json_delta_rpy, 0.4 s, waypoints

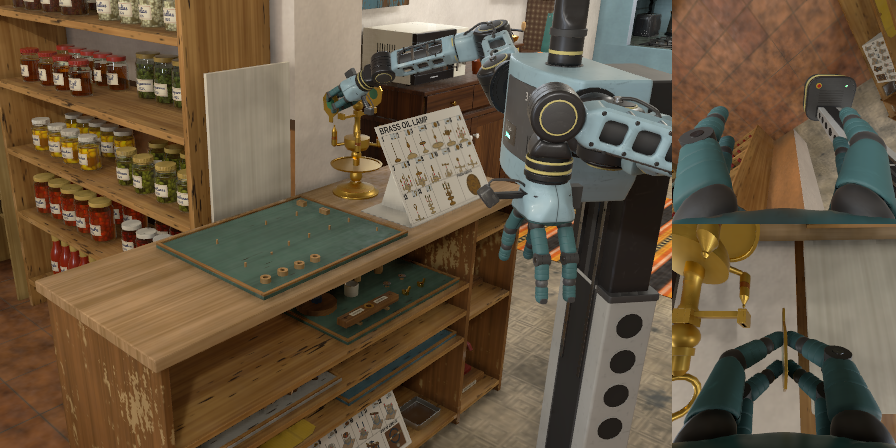R 367 -786 306, 51 -64 -58, 78 62 0, 0, tips 19 -5 130, 19 7 130, -19 6 131, -19 -6 130. L 263 428 335, 0 0 -100, 0 -100 0, 112, tips 19 66 131, 19 -66 131, -19 -66 131, -19 66 131. Base. Camera 665 1255 751, -14 -92 -37, -99 14 1

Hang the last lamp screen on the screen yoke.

{"right": {"position": {"x": -38.5, "y": -33.3, "z": 30.1}, "rotation": {"roll": 0.2, "pitch": -0.6, "yaw": -0.8}, "thumb": {"thumb_x": 0.0, "thumb_y": 24.0, "thumb_z": -15.0}, "index": {"index_x": 0.0, "index_y": -37.8, "index_z": -31.8}, "middle": {"middle_x": 0.0, "middle_y": -38.0, "middle_z": -34.0}, "ring": {"ring_x": 0.0, "ring_y": 37.0, "ring_z": -32.0}}, "left": {"position": {"x": -0.4, "y": 0.3, "z": 0.0}}, "base": {"forward": 0.0, "left": 0.1, "turn_left": 0.0}}
